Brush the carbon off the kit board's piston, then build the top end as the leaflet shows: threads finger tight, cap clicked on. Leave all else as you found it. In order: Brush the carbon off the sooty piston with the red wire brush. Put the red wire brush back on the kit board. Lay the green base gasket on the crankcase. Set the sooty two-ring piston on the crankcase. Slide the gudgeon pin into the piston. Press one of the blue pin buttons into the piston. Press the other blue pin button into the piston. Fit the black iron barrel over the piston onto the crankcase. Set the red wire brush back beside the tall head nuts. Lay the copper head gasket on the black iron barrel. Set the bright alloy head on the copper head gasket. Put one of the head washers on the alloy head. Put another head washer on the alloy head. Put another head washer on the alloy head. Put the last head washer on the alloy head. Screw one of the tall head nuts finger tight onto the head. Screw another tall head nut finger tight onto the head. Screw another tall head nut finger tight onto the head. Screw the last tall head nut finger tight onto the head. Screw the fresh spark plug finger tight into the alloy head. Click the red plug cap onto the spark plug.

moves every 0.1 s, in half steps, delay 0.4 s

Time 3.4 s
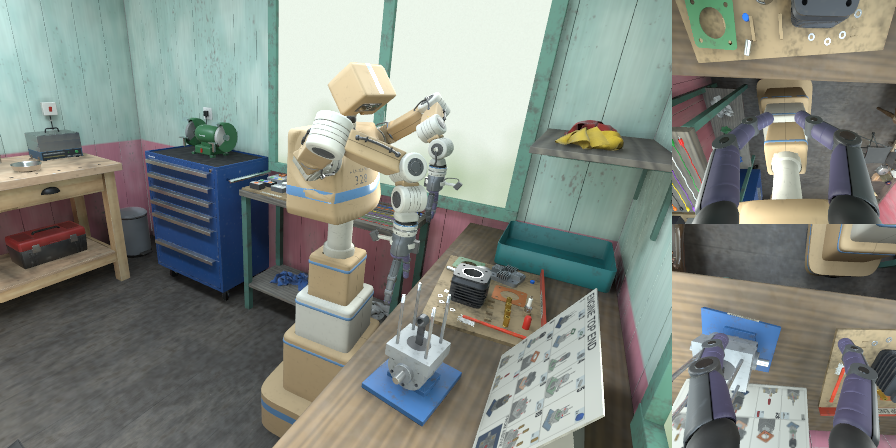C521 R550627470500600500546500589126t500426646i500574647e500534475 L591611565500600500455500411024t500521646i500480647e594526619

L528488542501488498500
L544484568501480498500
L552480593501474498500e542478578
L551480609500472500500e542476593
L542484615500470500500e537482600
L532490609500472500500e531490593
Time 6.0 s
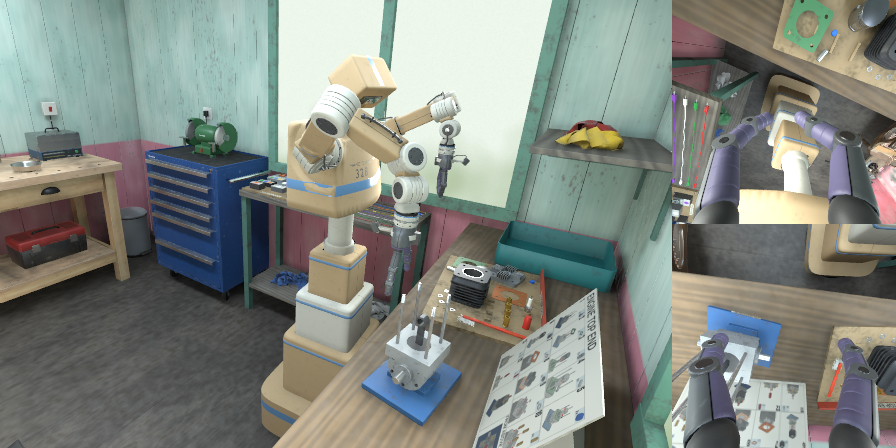C521 R550621470500600500546500589126t500426646i500574647e503521479 L608600605500600500491500400024t500521646i500480647e616524656

B499470458
B498461445
B497455436
B497453432
B497451431
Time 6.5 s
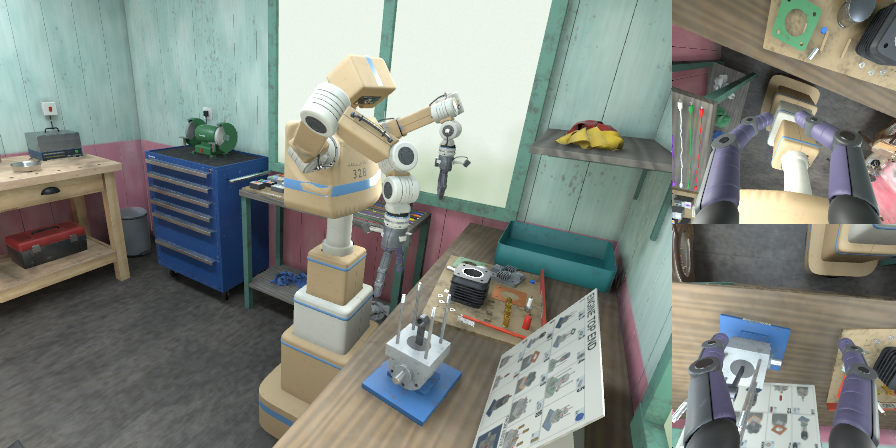C521 R541621464500600500551501586126t500426646i500574647e496521476 L606600596499600500485500401024t500521646i500480647e616524649

B497453434
B498459443
B498467453
B499477467
B500487482
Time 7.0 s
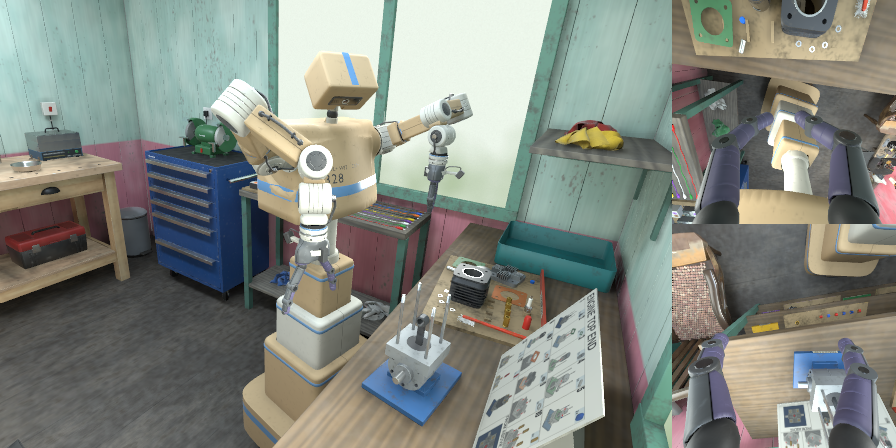C521 R490621441500600500570500571126t500426646i500574647e452521464 L585600552500600500462500408024t500521646i500480647e610524604

B502494491
B508492484
B516483469
B523474454
B529467442
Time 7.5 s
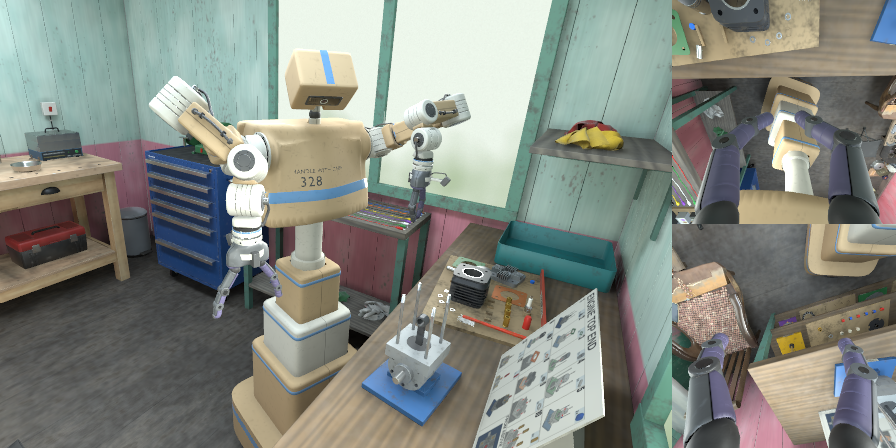C521 R462621434500600500579500561126t500426646i500574647e424521462 L571600532500600500450500414024t500521646i500480647e601524576

B531464435
B533461431
B532462433
B530465437
B526470446
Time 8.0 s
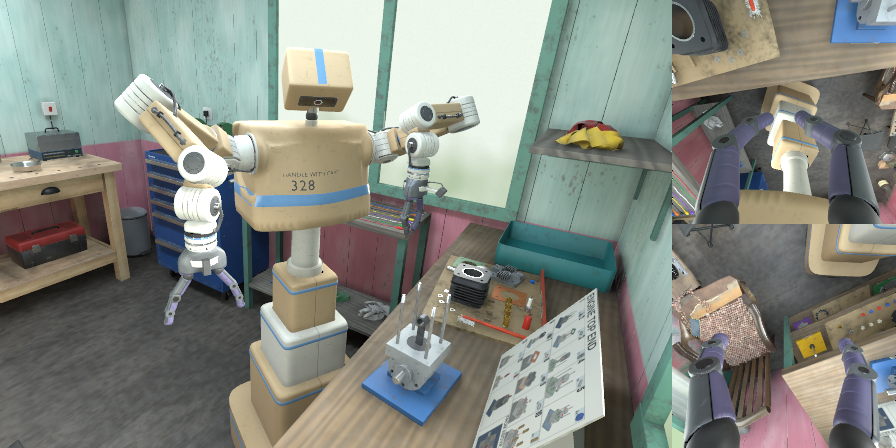C521 R436621423500600500588500548126t500426646i500574647e406521458 L560600501500600501437500423024t500521646i500480647e596524546

B520477459
B513485474
B505494489
hold
hold
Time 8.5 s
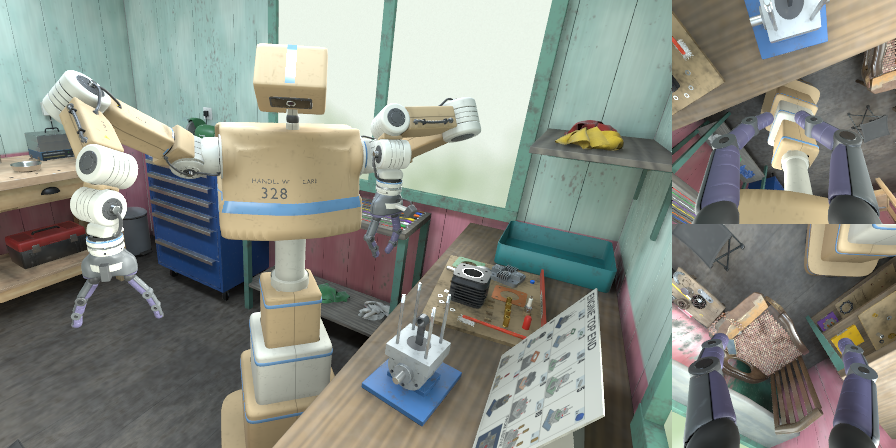C521 R397621415500600500596500526126t500426646i500574647e374521456 L535600463500600501421501439024t500521646i500480647e581523496

hold
hold
R498500499 L506500502500492500500e502494505
L516502508500482500500e510488514
R504494506 L525506513500474500500e513488517
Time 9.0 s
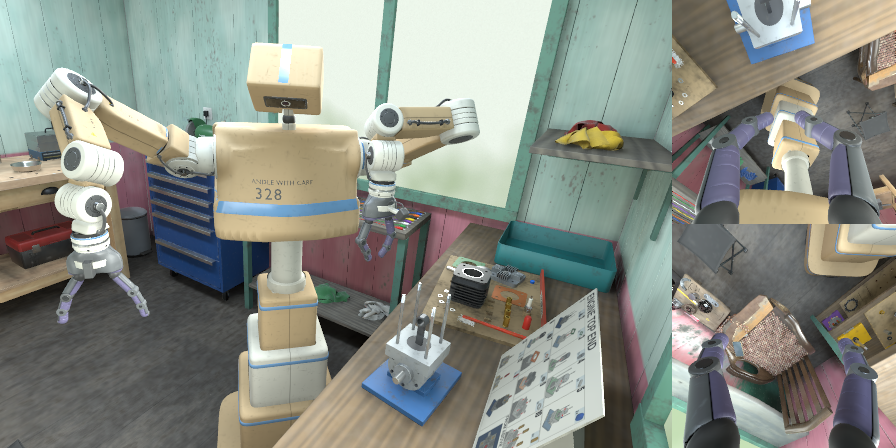C521 R393621415500600500597500523126t500426646i500574647e368521457 L532600460500600500419500442024t500521646i500480647e576524488

L530508512500468500500e516488521
L531508513500466500500e515488522
L531510513500464500500e515484524
L532510511500462500500e515488522
L532508511498462499500e519498517
